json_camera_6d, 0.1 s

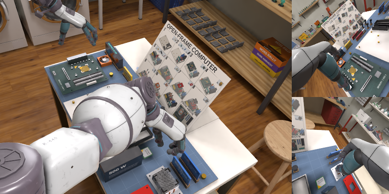R 69 162 902, -9 67 74, 93 33 -18, 17, tips 21 39 153, 30 77 155, 6 76 155. L -306 -248 1189, -7 66 75, -99 4 -13, 119, tips 22 14 152, 30 -130 154, 6 -130 154. Camera 926, 8 -66 -75
{"right": {"position": [0.069, 0.162, 0.902], "rotation": [0.363, -0.667, 0.651, 0.927, 0.329, -0.179], "gripper": 0.017, "thumb": [0.021, 0.039, 0.153], "index": [0.030, 0.077, 0.155], "middle": [0.006, 0.076, 0.155]}, "left": {"position": [-0.306, -0.248, 1.189], "rotation": [0.111, 0.752, -0.649, -0.991, 0.036, -0.128], "gripper": 0.119, "thumb": [0.022, 0.014, 0.152], "index": [0.030, -0.130, 0.154], "middle": [0.006, -0.130, 0.154]}}

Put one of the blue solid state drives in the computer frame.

{"right": {"position": [0.105, 0.168, 0.896], "rotation": [0.059, -0.745, 0.665, 0.995, 0.097, 0.020], "gripper": 0.017, "thumb": [0.022, 0.039, 0.153], "index": [0.030, 0.077, 0.155], "middle": [0.006, 0.076, 0.154]}, "left": {"position": [-0.306, -0.249, 1.188], "rotation": [0.111, 0.752, -0.649, -0.991, 0.036, -0.128], "gripper": 0.119, "thumb": [0.022, 0.014, 0.152], "index": [0.030, -0.130, 0.154], "middle": [0.006, -0.130, 0.154]}}
